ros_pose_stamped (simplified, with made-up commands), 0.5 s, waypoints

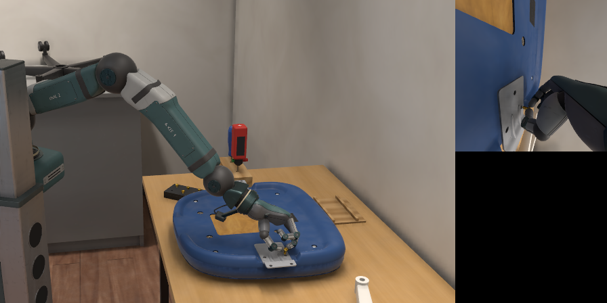R -20 -749 80, -55 -48 -68, 62 -78 4, 0, tips 18 34 106, 19 55 108, 7 43 70. Base. Camera -1284 -861 787, 92 19 -34, 21 -98 3
pose: {position: {x: -0.0198, y: -0.7495, z: 0.0797}, orientation: {x: 0.868, y: 0.295, z: -0.369, w: 0.150}}
gripper: {position: 0.0000}
thumb: {thumb_x: 0.0178, thumb_y: 0.0343, thumb_z: 0.1063}
index: {index_x: 0.0186, index_y: 0.0552, index_z: 0.1085}
middle: {middle_x: 0.0067, middle_y: 0.0433, middle_z: 0.0703}
base: {forward: 0.0000, left: 0.0000, turn_left: 0.000}

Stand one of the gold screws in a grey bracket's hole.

pose: {position: {x: -0.0200, y: -0.7497, z: 0.0762}, orientation: {x: 0.868, y: 0.295, z: -0.369, w: 0.150}}
thumb: {thumb_x: 0.0178, thumb_y: 0.0352, thumb_z: 0.1058}
index: {index_x: 0.0185, index_y: 0.0547, index_z: 0.1076}
middle: {middle_x: 0.0066, middle_y: 0.0433, middle_z: 0.0702}
